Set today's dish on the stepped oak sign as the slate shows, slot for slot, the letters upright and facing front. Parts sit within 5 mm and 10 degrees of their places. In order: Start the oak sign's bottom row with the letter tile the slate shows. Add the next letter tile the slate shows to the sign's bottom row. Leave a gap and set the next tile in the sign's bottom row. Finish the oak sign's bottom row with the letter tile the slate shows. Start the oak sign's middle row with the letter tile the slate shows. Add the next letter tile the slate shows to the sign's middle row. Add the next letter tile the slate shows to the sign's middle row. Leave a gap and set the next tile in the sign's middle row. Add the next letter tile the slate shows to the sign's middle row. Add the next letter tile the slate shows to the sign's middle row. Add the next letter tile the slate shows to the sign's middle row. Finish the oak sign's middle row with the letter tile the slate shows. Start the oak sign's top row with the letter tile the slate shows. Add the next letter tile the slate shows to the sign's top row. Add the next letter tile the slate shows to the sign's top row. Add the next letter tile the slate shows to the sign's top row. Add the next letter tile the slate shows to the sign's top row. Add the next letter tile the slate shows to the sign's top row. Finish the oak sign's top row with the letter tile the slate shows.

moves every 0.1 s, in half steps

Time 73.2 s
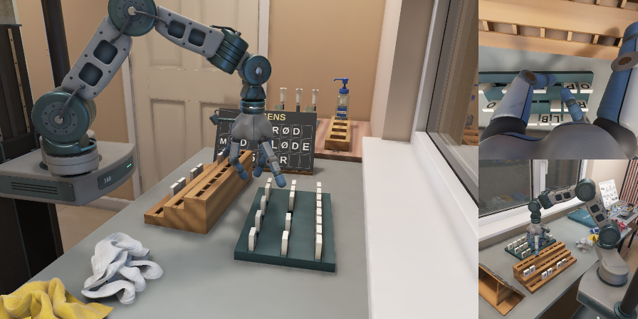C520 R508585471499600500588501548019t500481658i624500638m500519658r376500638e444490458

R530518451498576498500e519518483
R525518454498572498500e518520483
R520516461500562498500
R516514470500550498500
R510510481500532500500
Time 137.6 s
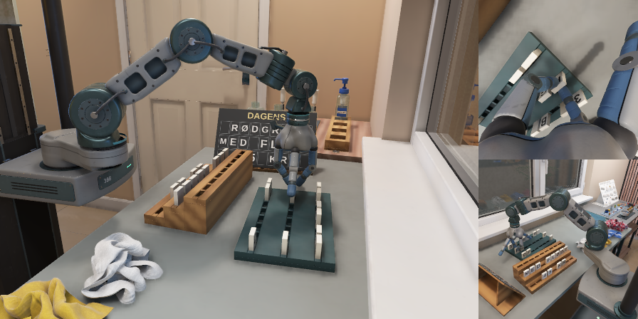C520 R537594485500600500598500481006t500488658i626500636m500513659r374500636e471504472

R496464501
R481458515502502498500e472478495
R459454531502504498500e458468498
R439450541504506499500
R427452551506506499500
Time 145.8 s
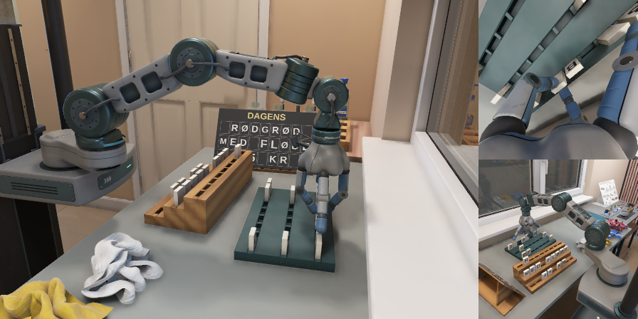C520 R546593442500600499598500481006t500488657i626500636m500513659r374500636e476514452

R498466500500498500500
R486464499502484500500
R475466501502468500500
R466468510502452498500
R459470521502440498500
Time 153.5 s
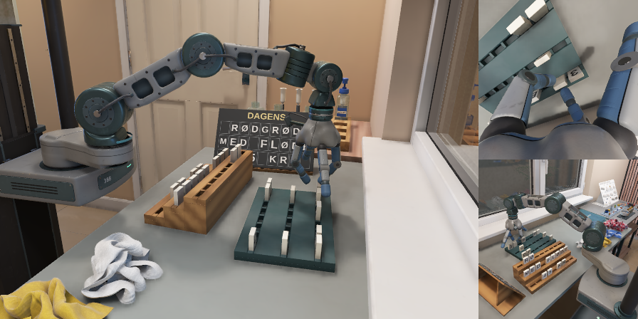C520 R550589473499600500600501497019t500481657i624500638m500519658r376500638e479512469

R518510489498534498500
R509506494498518498500
hold
R502500500500502500500
hold
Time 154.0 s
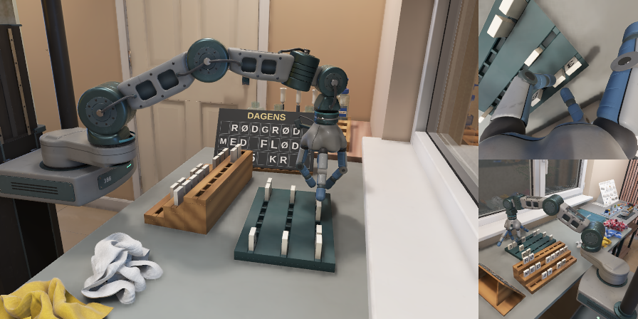C520 R552591471499600500598500480019t500481657i624500638m500519658r376500638e481514469

R500500500
R498502500
R498510500500498498500
R500520502
R500524500
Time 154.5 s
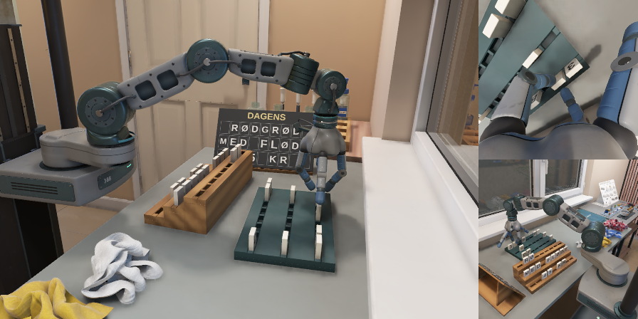C520 R552594472500600500598500481019t500481657i624500638m500519658r376500638e481514469

R500522500
R498514500
hold
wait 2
Rt500507500i502500498m500494500r498500498
hold
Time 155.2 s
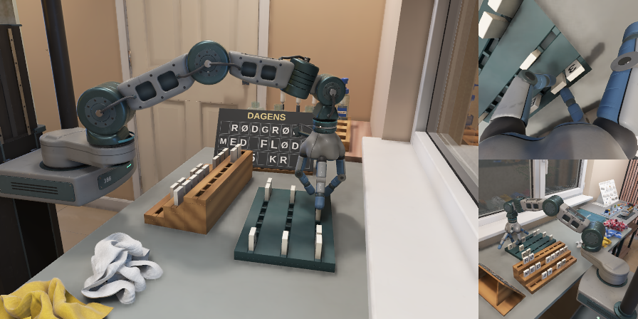C520 R552596472500600500598500481016t500483657i625500637m500518658r376500638e482515469

Rm500494500r498500498
hold
Rt500503500m500494499
Rt500504500m500492498
Rt500505499m500491497
Rt500506498m500490496
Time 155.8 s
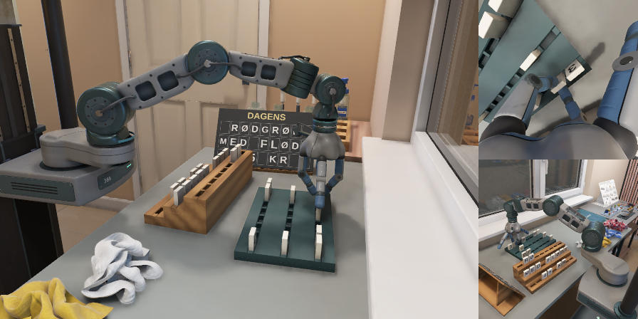C520 R552596472500600500598500481006t500488659i626500636m500513659r374500636e481515469

Rt500507496m500490494
Rt500507495m500491495
hold
hold
R500492500
R500482500
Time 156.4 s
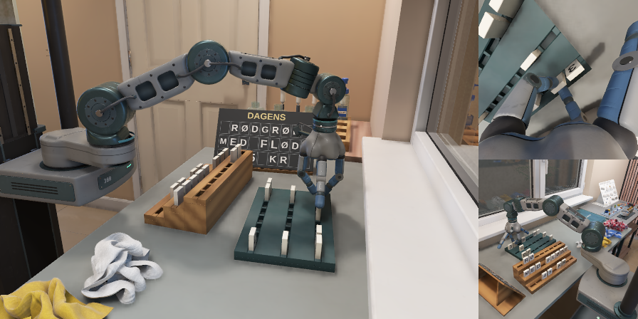C520 R552595472500600500598500481006t500488657i626500636m500513659r374500636e481515469

R500470500
R498464500500496500500
R490464500500484500500
R480466500502468498500
R469468504502452498500
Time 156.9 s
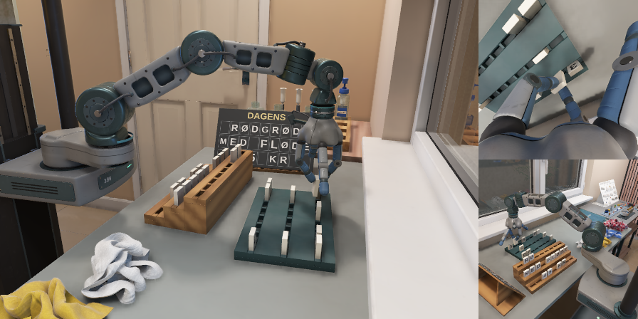C520 R549586472501600501600499497006t500488657i626500636m500513659r374500636e478510468

R460470507502438498500e463468483
R455472514502428498500e456466484
R448472515502424498500e452466483
R444474518502422498500
R441478521502418498500
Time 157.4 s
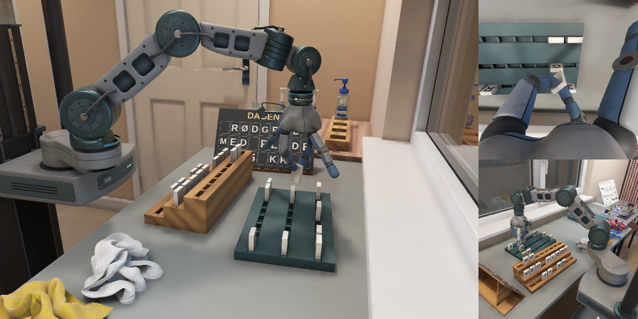C520 R536579476502600504579496561006t500488657i626500636m500513659r374500636e466500464

R439480523502418498500
R436482524501418496500
R436484526501418496500
R434484528501418496500
R434486526501418496500
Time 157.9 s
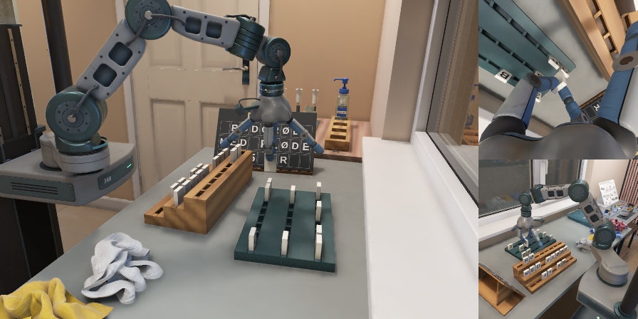C520 R518574482503600506514494599006t500488657i626500636m500513659r374500636e451491462

R436488526501418494500
R438492527501418494500
R440494527501418494500
R443496524501420494500
R447498522501420494500e457492492
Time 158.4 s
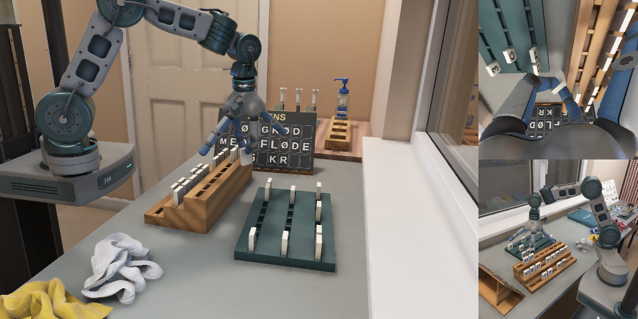C520 R502573489504600509441495581006t500488657i626500636m500513659r374500636e437485460

R451500521501422494500
R458502518502428492500
R466506516500440492500
R473506513499450494500
R482504509500466498500
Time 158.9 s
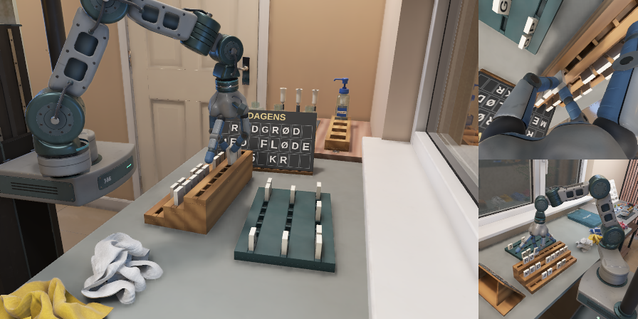C520 R492574494504599511407500536006t500488657i626500636m500513659r374500636e429484459

R489504502500482500500
hold
hold
R500500502500500500500
hold
hold
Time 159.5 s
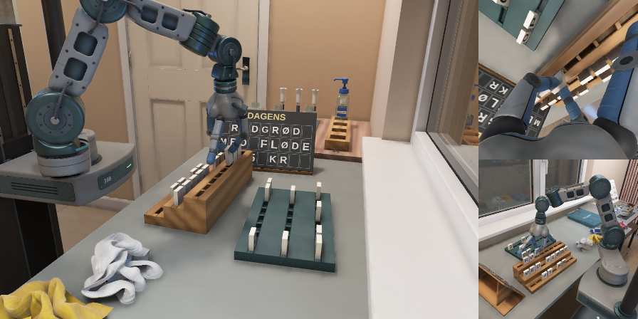C520 R492574494504599512405500531006t500488657i626500636m500513659r374500636e428483459

R500500500502500502500
R500502502503498507500
R500506502
R500510500
R498508498
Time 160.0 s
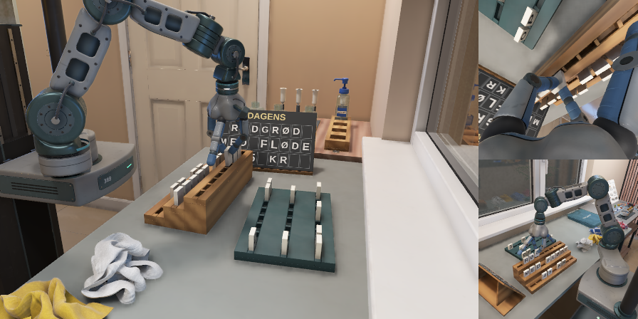C520 R491575494500599513405497530006t500488657i626500636m500513659r374500636e430484459

R499504496
R500502498498500500500
R502504500496500501500
R503508507491500502500
R502510509487500504500
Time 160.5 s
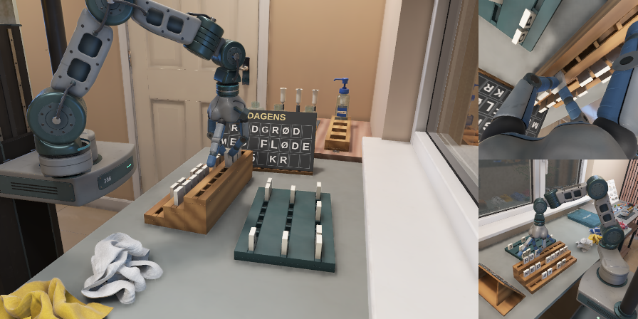C520 R492577494500600509405497530006t500488657i626500636m500513659r374500636e431485460

R502510511485500505500
R500508508487500504500
R501504504
R500500502
R500500500
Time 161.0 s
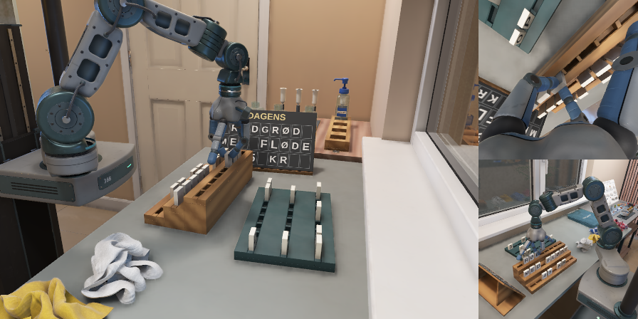C520 R492579495497600501405497530006t500488657i626500636m500513659r374500636e434486465

hold
Rt500500501m500499499
Rt500500501
R498498500t500499500m500501500
R498492500t500498499m500502500
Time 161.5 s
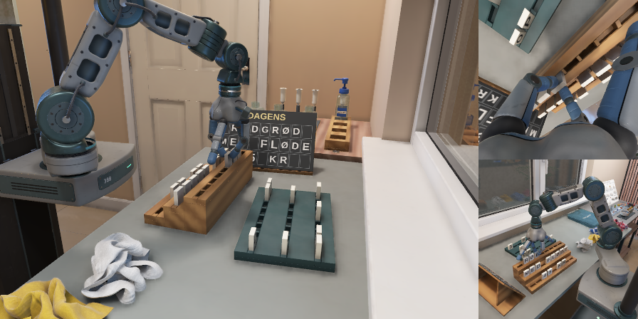C520 R492578495497600501405497530009t500487658i626500636m500515659r374500636e434485465

R498484500500504502500t500495499m500504500
R502478498500516502500t500494499i499500501m500505499r501500501
R507476497498532500500t500496500i498500502m500503499
R514480492498550500500m500501499r502500502
R520484490498562500500
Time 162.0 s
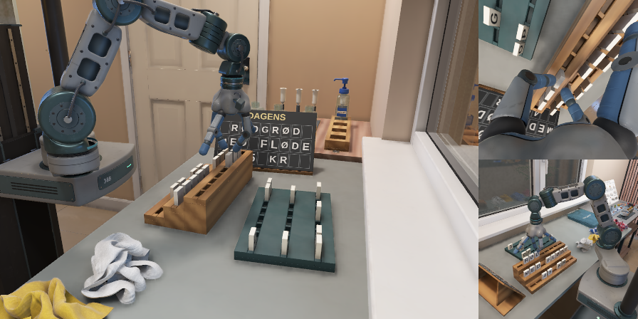C520 R494573494497600501417497556019t500481657i625500637m500519658r375500637e434484464

R527488487498570502500
R534492484498576500500
R538498481498580500500e523514498
R541502479498582500500e529518499
R545506478498582500500
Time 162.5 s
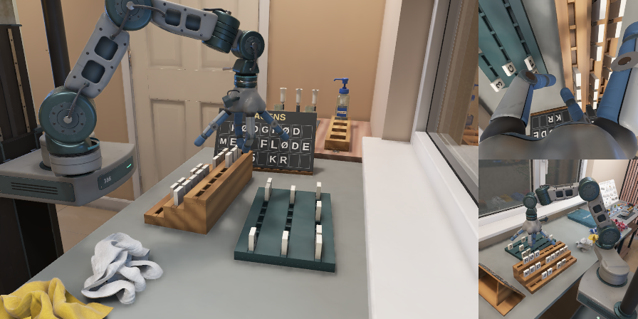C520 R502572490498600501468499595019t500481657i624500638m500519658r376500638e439487464

R549510479498582500500
R549514477498582500500
R550518475498582500500
R552522475498582500500
R551524477498582498500
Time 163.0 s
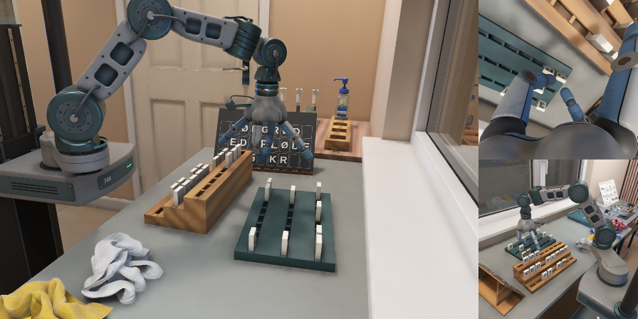C520 R516576484498600501543501590019t500481657i624500638m500519658r376500638e450491465

R549528477498582498500
R547530476498582500500e541530500
R547534478498582500500e539532499
R543534480498580498500e536528501
R538530481498576498500e533524500
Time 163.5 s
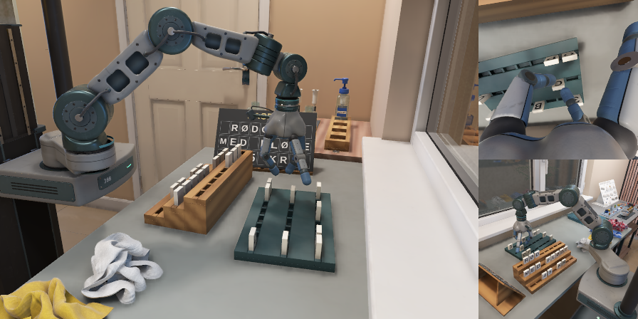C520 R528584478498600500594501535019t500481657i624500638m500519658r376500638e461499465

R534528484498572498500
R529526487500562498500
R522522490500550498500
R516514493500534498500
R507508495500520500500
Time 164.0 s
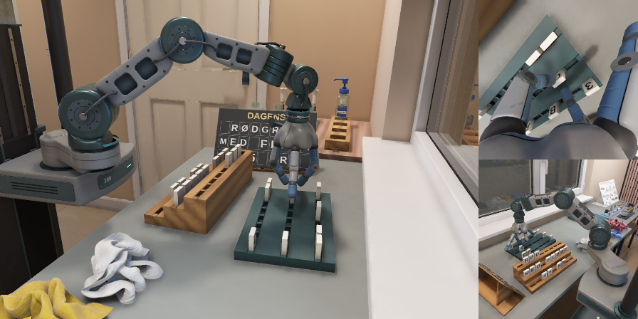C520 R536591475499600500598501482019t500481657i624500638m500519658r376500638e468504465

R502502498
hold
hold
hold
R500510500498500498500
R498522500
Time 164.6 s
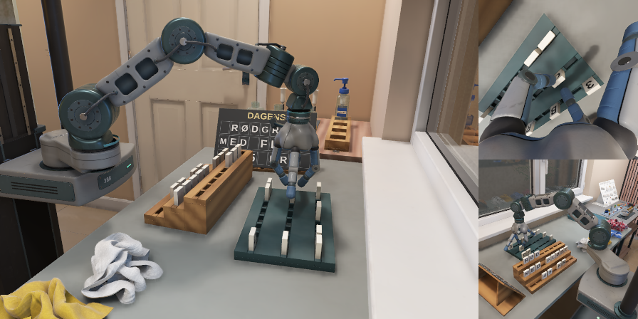C520 R536591475499600500598501480019t500481657i624500638m500519658r376500638e468504465

R498524500
R500522500
R500512500
R500504500500500498500
hold
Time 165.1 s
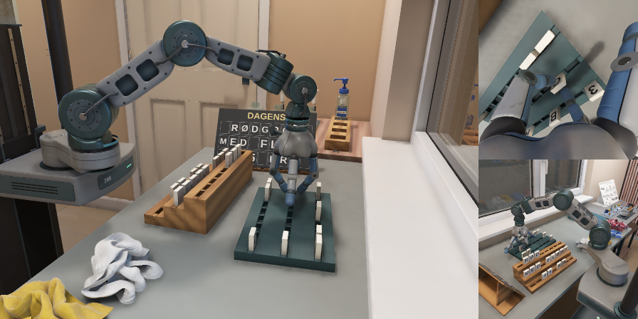C520 R536596475500600500598499480019t500481657i624500638m500519658r376500638e468505465

hold
Rt500507500i502500498m500494500r498500498
hold
Rt500506500m500494500
hold
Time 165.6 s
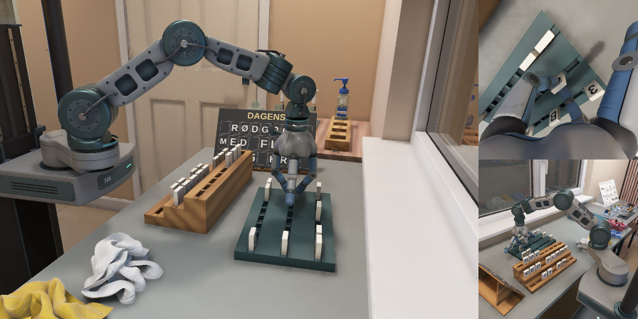C520 R536596475501600500598499480008t500487658i626500636m500514658r374500636e468505465

Rt500503500m500495499
Rt500504499m500492498
Rt500505498m500491496
Rt500506497m500490495
Rt500507496
Rt500507495m500491495
hold
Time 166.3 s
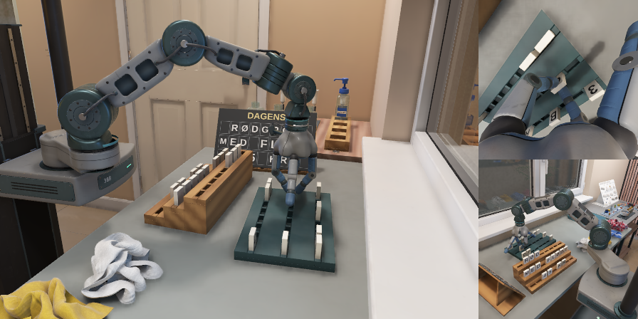C520 R536596475501600500598499480006t500488657i626500636m500513659r374500636e468505465

hold
R500490500
R500480500
R500470500
R496466501
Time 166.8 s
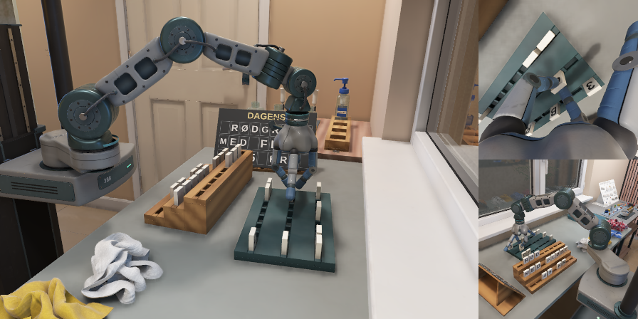C520 R536591475501600500598499480006t500488657i626500636m500513658r374500636e467503465

R477460504
R454454507502502500500
R431450511506504499500
R416452514506506499500
R405456518506506499500e412452479
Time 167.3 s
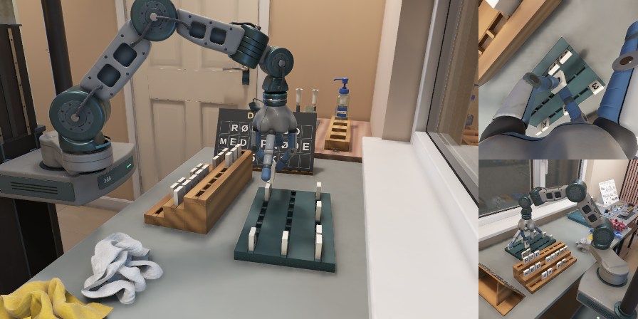C520 R520579477503600503597498477006t500488657i626500636m500513658r374500636e454492462

R399458519508506502500e407456476
R397466519508508502500e408458478
R401474520508508502500e412464479
R411488520508506502500
R425498518508504502500
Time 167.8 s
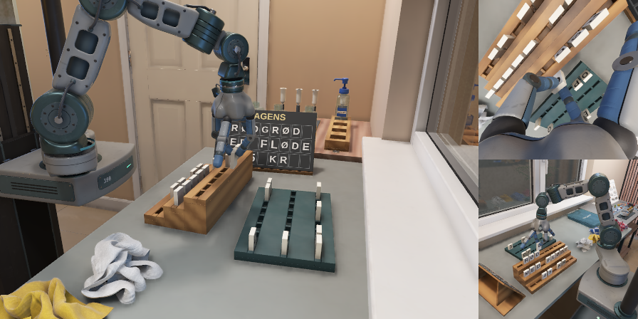C520 R494573482504600509596499471006t500488657i626500636m500513658r374500636e430482456

R448506515506504501500
R469510510
hold
R498502502
hold
hold
